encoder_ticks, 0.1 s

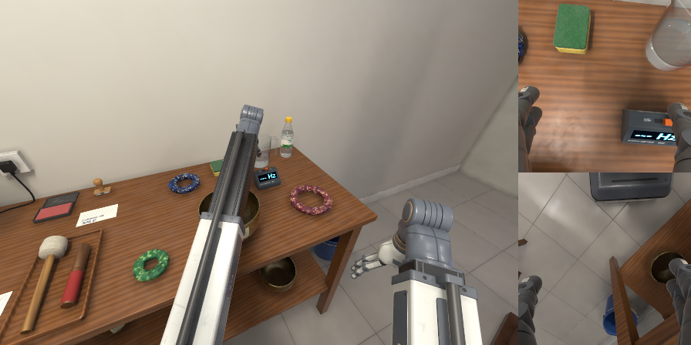R joints 0 113 4 0 -113 -90, 441 -170 36, 0 0 -100, 0 100 0, 126, tips 0 -75 146, 12 74 147, -12 74 147. L joints 12 112 230 -14 -89 123, 719 372 139, 32 32 -89, 73 -68 2, 126, tips 0 75 145, 12 -74 147, -12 -74 147. Torso joints 466. Camera 43 33 594, 76 30 -57, 37 -93 0
2048,3333,4,2047,763,1024,126,0,-75,146,12,74,147,-12,74,147,2182,3321,230,1883,1037,3445,126,0,75,145,12,-74,147,-12,-74,147,466

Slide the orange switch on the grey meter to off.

2048,3333,4,2048,763,1024,126,0,-75,146,12,74,147,-12,74,147,2138,3310,253,1862,1043,3482,126,0,75,145,12,-74,147,-12,-74,147,466
